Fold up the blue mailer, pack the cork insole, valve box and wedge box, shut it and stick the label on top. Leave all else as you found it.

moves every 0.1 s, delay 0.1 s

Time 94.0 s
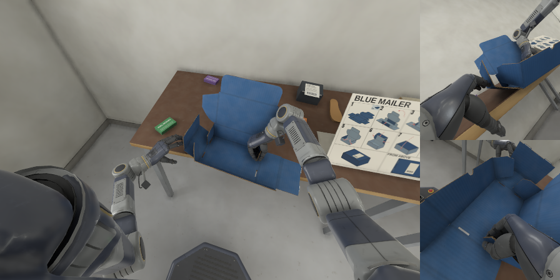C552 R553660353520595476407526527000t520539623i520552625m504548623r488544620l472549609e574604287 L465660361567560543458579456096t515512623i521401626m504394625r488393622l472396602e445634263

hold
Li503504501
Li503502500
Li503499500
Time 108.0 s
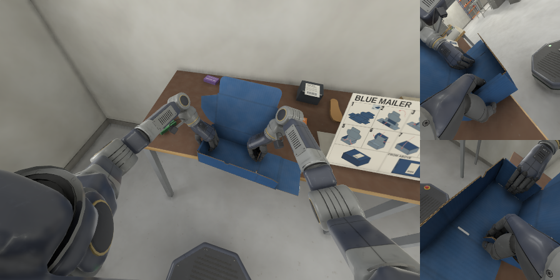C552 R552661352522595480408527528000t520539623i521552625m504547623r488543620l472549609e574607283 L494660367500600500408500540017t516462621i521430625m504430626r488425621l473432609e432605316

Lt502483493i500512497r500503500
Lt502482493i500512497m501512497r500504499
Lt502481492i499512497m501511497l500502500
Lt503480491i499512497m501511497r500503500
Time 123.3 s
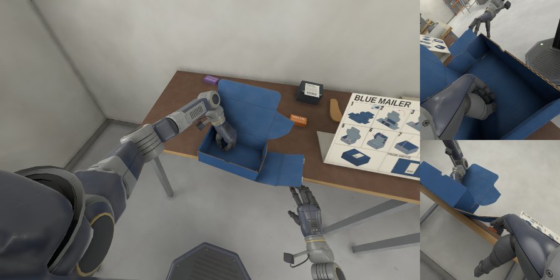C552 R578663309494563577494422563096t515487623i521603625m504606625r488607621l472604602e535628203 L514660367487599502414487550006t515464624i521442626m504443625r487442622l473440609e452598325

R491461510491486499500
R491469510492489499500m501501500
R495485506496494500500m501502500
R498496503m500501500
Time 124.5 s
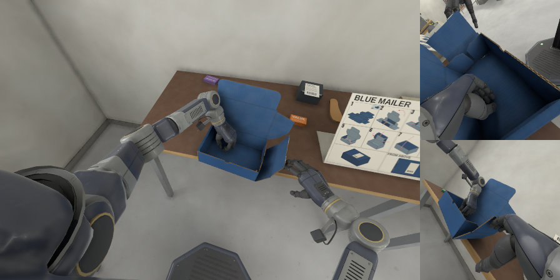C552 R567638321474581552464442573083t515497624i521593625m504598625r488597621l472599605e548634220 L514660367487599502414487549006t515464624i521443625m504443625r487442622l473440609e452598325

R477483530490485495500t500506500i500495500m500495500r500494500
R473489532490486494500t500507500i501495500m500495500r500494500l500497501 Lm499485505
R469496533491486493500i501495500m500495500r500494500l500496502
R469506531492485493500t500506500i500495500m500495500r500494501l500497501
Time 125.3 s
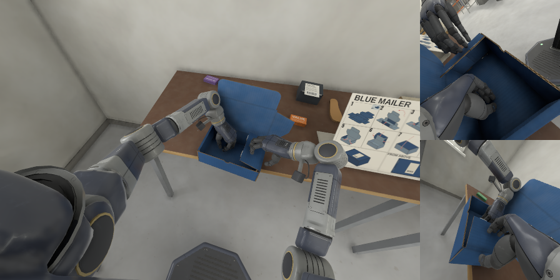C552 R546643342478596516423473558055t515511624i521575625m504586625r488583622l472585609e557630256 L514660367486599502414487550006t515464624i521443626m504442625r487442622l473440609e452598325

R498526509494486490500t500500501i500496500m500495500r500495500l500496500
R500520507495486490500t500501500i500496500m500495500r500495500l500495500e502490521
R501515506495488490500i500502500m500495500r500495500l500495500
R502512503496492492500t500500499m500495500r500495500l500495500
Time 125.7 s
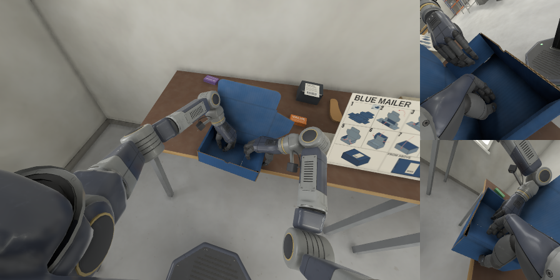C552 R546651345491600504410490543052t515509624i521572625m504580625r488577622l472579609e559625265 L514660367487599502414487550006t515464624i521443625m504442625r487442622l473440609e452598325

R503511501497495494500m500495500r500495500l500495500
R503510500498498495500m500495500r500495500l500495500
R504509500498500495500t500500501i500501500m500499500r500495500l500495500
R503509499t500510500i500497500m500499500r500499500l500499500
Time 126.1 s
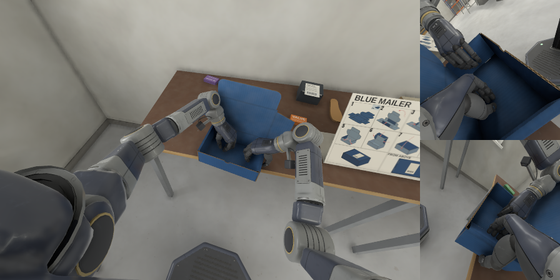C552 R547655344499600500408499539051t515509624i521575625m504575625r488571622l472573609e559624266 L515660367487599502414487550006t515464624i521443626m504442625r487442622l473440609e452598325

R503508499t500511500r500499500
R504508499500500500500i500496500l501500500
R504506500t500506500i500496500m500497500l500497500 Li500491502
R504505500t500505500i500495500m500496500l500496500
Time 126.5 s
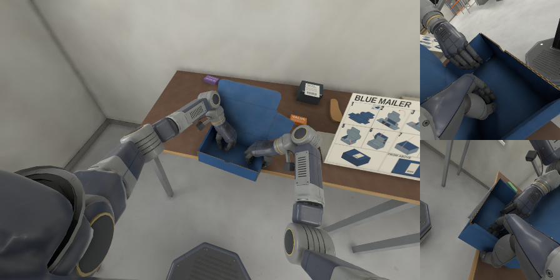C552 R549658344500600500408500539039t515520624i521572625m504574625r488571622l473572609e560625265 L515660367487599502414488550006t515464624i521443625m504442625r487442622l473440609e452598325

R503504500l500496500
R503504500t500504500i500495500m500496500l500497500 Lm499487506
R504503500t500505499i500495499m500496499r500499500l500497500
R504502499t500506499i500494499m500496499l500497500
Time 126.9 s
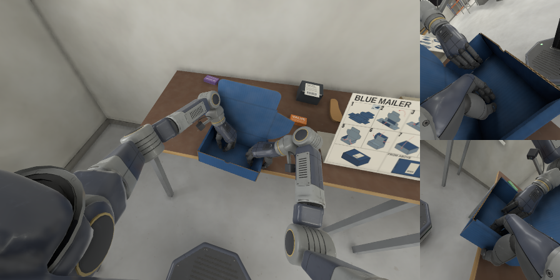C552 R550659343500600500408500539030t515525624i521569625m504570625r488570622l473568609e560625265 L515660367487599502414488550006t515464624i521443625m504442625r487442622l473440609e452598325

R504502499t500506499i500493499m500496500l500497500
R505502499t500506499i500492499m500495500r500499500
R505502499t501506499i500491499m500495499r500498500
R505502499t501506498i499490498m500494498l500499500
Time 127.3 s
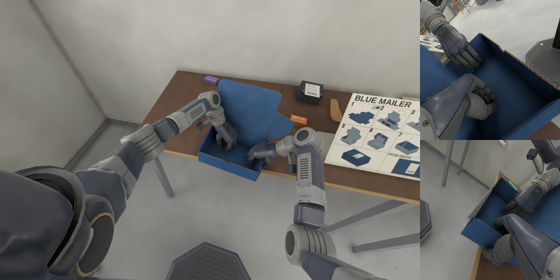C552 R551659343500600501408499539026t515529623i521569626m504570626r488569622l473565609e560625265 L515660367487599502414488550006t515464624i521443625m504442625r487442622l473440609e453598325

R505502499t501507498i499489497
Ri499488497m500493498r500497499
Rt500508498l500499500 Lm500487506
Rt501509498i500487497m500492498
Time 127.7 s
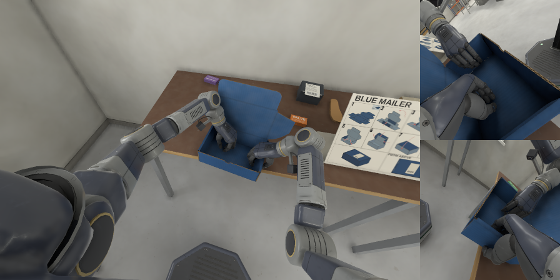C552 R551659343500600501408499538025t516529623i521569626m504569626r488569622l472565609e561625265 L515660367487599502414488550006t515464624i521442625m504442625r487442622l473440609e453598325

Rt501510497
Rt501511497i500486496m500492497l500498500
Rt501512496m500492497
Rt501513496i499485496m500491497
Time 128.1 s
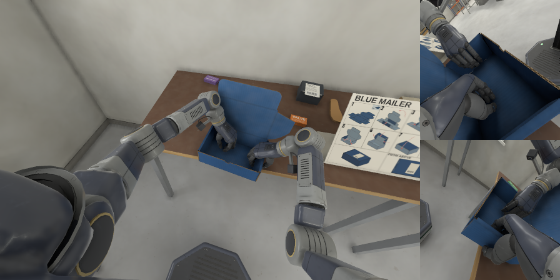C552 R551659343500600501408499538023t516530623i521568625m504569625r488568621l472564609e561625264 L515660367487599502414488550006t515464624i521442625m504442625r487442622l473440609e453598325

Rt501514496r500497499
Rt501514496i499485496l501500500 Lm499487506
Rt501514495
Rt502518494i499483495m501490497l500497499
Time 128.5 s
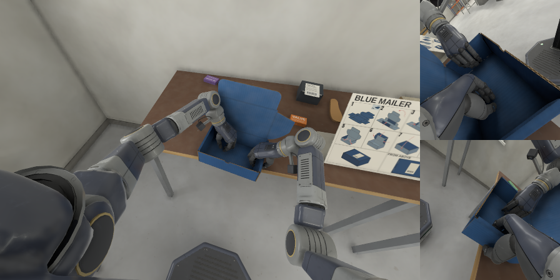C552 R551659343500600500408500539019t515532622i521566625m504566625r488567621l473564609e561625264 L515660367487599502414488550006t515464624i521443625m504442625r487442622l473440609e453598325

Rt502518494i499482495m501489497r500498500l500498499
Rt502519494 Lm499487507
Rt502520492i500483494m500491497
Rt502522491i500483494m500491497r500498500 Li501491503
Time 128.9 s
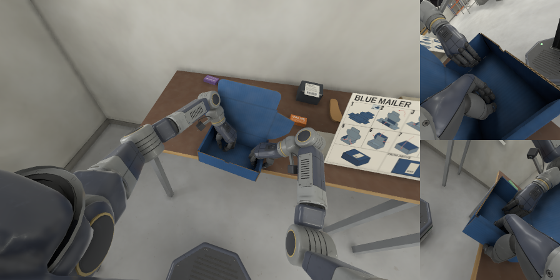C552 R552659343500600500408500539009t515536622i520559624m505560624r488565621l473562608e560625265 L515660367487599502414487550006t515464624i521443625m504443625r487442622l473440609e452598325

Rt503522491 Lm498486507
Rt503521491i499486495m500494498r500498500
Rt501512495i499492497m500497499
R499499501t500501499i500499499m500500499r500501500 Lm498484506
Rt500499500i500502500m500502500r500503500l500501500
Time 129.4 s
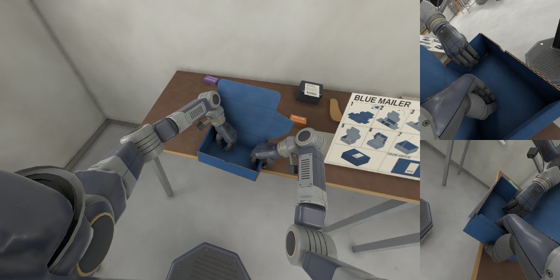C552 R552659343500600500408500539005t515537622i521557624m504558623r488563621l473562608e560625265 L515660367487599502414487550005t515464624i521444626m504444625r487442622l473440609e452598325

Rt500498500i500503500m500503500r500505500l500503500 Li501489502
Rt500497500i500504500m500504500r500505500l500505500 Lm499484506
Rt500492500i500508500m500509500r500508500l500510500 Lm499484506
R499494501t500488501i500510501m500510501r500505501l499509501 Lm499484506
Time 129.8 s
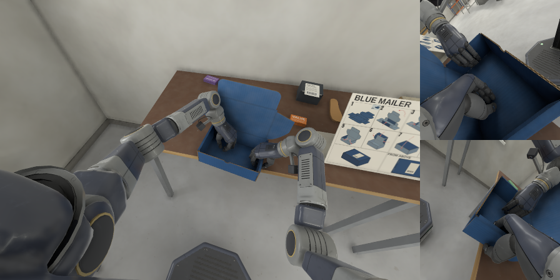C552 R552659343500600500408500539011t515534622i521560624m504561623r488567621l473565609e560625264 L515660367487599502414487550006t515464624i521443625m504443625r487442622l473440609e452598325

R500483501t500490502i500509501m500509502l499507501
R500474501i500506501 Lm499484506
R501471501t500497501r500501500 L496515499
R503473501
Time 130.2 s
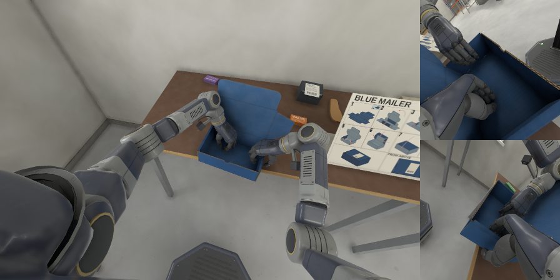C552 R552650343500600500408500539033t515523624i521571625m504571625r488572622l472574610e561624267 L515660367487599502414487550006t515464624i521442625m504443625r487442622l473440609e452598325

R506475502 Lm499484506
R510478501i500501500m500501500
R516482500
R515490499
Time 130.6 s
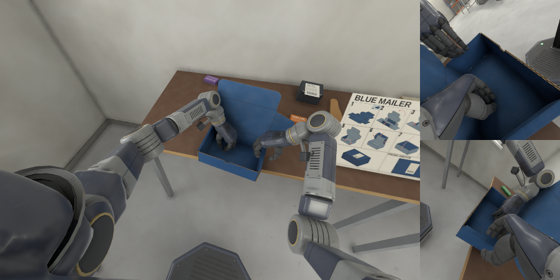C552 R555640343500600500408500539035t515522624i521572625m504572625r488573622l472574610e563621271 L515660367487599502414487550006t515464624i521442625m504443625r487442622l473440609e452598325

R508502500 Lm498483506
R502512501
R500515501
R500514501
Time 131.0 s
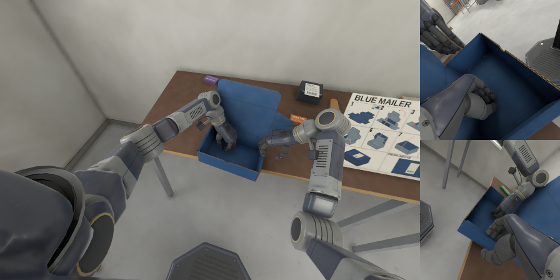C552 R558640343500600500408500539035t515522624i521572625m505572624r488573622l472574610e564621270 L515660367487599502414487550006t515464624i521442625m504443625r487442622l473440609e452598325

R501519500
R502521500m499502502 Lm499484506
Ri500503502m499504504 Li501492502
R503511499
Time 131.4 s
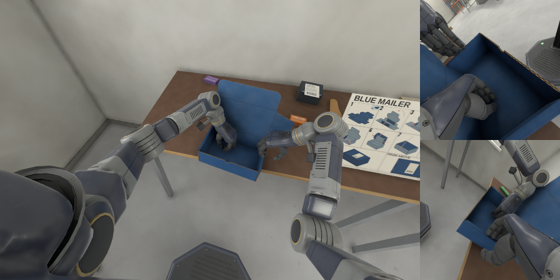C551 R558642344498600503408497538033t515522624i521570624m504569623r488573622l472574610e564622271 L515661368487599503414487549007t515464624i521442625m504442625r487442622l473440609e453598326

R503492500i500504502m499505504
R502483500m499505504 Li502492503
R500485501m500502501
Ri500499500m500499499
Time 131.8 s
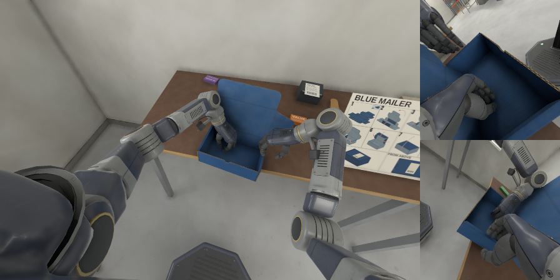C552 R558637342499600501408499539037t515522624i521573626m503574627r488573622l472574610e564620271 L514660367487599502414487550006t515464624i521443625m504443625r487442622l473440609e452598325

hold
Rm500498499 Li501491502
hold
Li500491502
R500500500
hold
R500500500 Lm500485506
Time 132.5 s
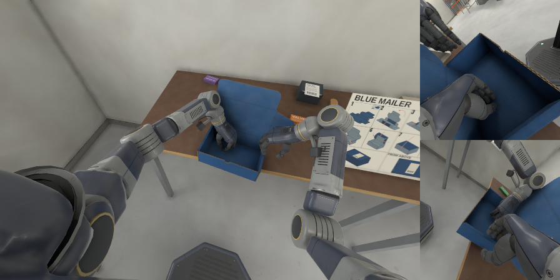C552 R558636342500600500408500539036t515522624i521572626m504572626r488573622l472574610e564620272 L515660367487599502414487550006t515464624i521443626m504442625r487442622l473440609e452598325

Li500491502
hold
R498501501t500502500i500495499m500496499r500497500l500498500
R487504498504501498500t500504500i500493499m500494499r500495500l500496500 Li500491501
R476508494508502496500l500495500 Lm500486506
R478516490511502495500t500503500i500496500m500495500r500495500l500495500
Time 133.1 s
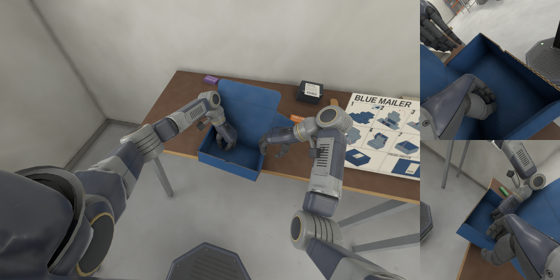C552 R556636342501600503408500539031t515523624i521568625m504569625r488571622l472573610e563621270 L515660367487599502414487550006t515464624i521443625m504442625r487442622l473440609e452598325

R488522489512501495500t500503500i500497500m500496500r500495500l500495500 Lm499485506
R495525491508500497500i500496500m500496500r500495500l500494500
R498525495504500498500t500503500i500496500m500496500r500495500l500494500
R499517498t500503500i500496500m500496500r500495500l500494500
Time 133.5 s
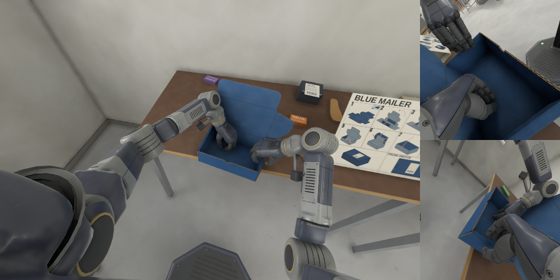C552 R550646338508598518409500541021t515527624i521563625m504563625r488564622l472565610e558630254 L515660367487599503414487550007t515464624i521442625m504442625r487442622l473440609e452598325

R500507499t500503500i500496500m500496500r500495500l500494500 Li501493503
Rt500504500i500496500m500496500r500495500l500494500 L496511499499500502500m499485507
Rt500504500i500496500m500496500r500495500l500494500 L497507499e500498500
Rt500504500i500496500m500495500r500495500l500494500 L499504499500500501500m499486506
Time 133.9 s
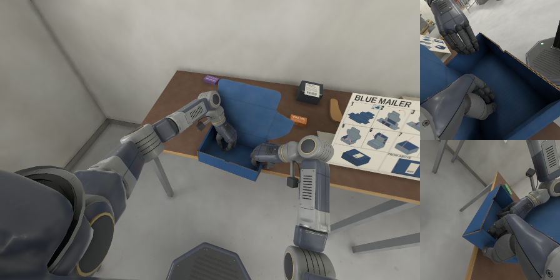C552 R550649337509598519409500541012t515531624i521558625m504558625r488558622l472558610e558630253 L515660367487599502414488550007t515464624i521441626m504442626r487442622l473440609e452597325

R500500500t500504500i500495500m500495500r500501500l500499499 L500501499500500500500i501495501
Rt500502500i500495500m501500500r500502500 Lm499488505
Rt500499500 L501502498i500502500m499489504
Rt501510497i500496498m501497499r500499499 Li499506498m499490503
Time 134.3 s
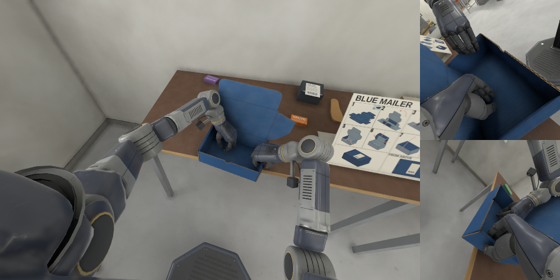C552 R549649337509598519409501541008t515532625i521555626m504556626r488558622l472556609e558630252 L515659366487599502414488550011t515464624i522436627m504439628r487442622l473440609e451597324

Rt502521492i499491495m500493497r500497499 Li499506498m499492502
Rt503530488i499486493m500491496r500496499l500499500
Rt503527488 Li500502500m500494502
Rt503526489 Li500501500m500495502
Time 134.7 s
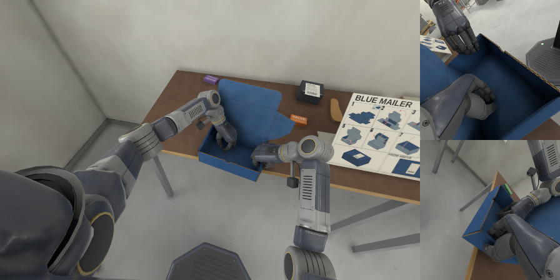C552 R550649337509598519409501541004t515535624i522554625m504555625r488556621l472556609e558630252 L515660366487599502414488550009t515464624i521442625m503438627r487442622l473440609e451597324

R499499498r500497499 Lm500496501
Rl501499500
Lm500497501
Lm500498501
hold
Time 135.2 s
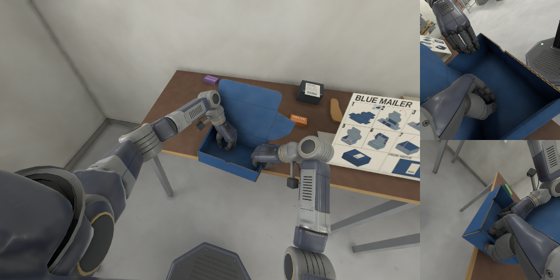C552 R549649336509598519409500541004t516535624i522554625m504555625r487555621l473555609e557630252 L515660366487599502414488550008t515464624i521443625m504439627r487442622l473440609e451597324

Lm500499501 B502498502
Lm500499500 B511493508
R501500500 Lm500501500 B523485517
R503502502500500501500 B535477525
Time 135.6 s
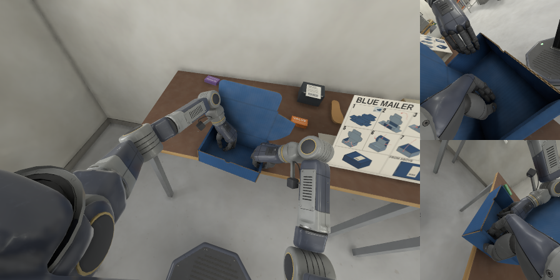C552 R550649337509598519409501541004t516535624i522554625m504555625r487555621l473555609e558631252 L515660367487599503414488550008t515464624i521443625m504439627r487442622l473440609e452597325

R504502502 Lm500502500 B543472531
Lm500502500 B547469533
Lm500502500 B546470533
Lm500501500 B542473531
